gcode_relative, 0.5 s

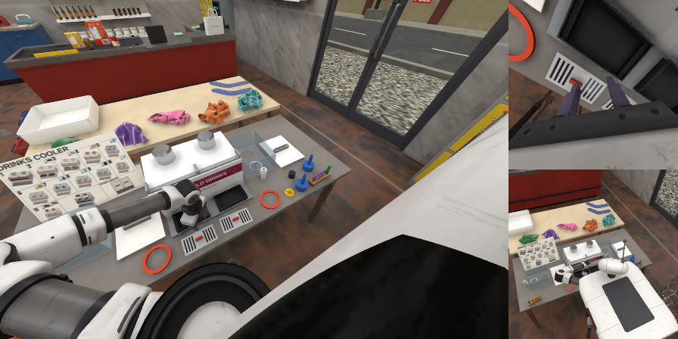R 620 3 75, 6 6 -100, 73 -68 0, 48. Base. Camera 238 -40 742, 58 -34 -74, -51 -86 0

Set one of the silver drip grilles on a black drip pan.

G91 G1 X-27.9 Y19.2 Z-8.3 A2.7 B-2.7 C-32.9 S48.4
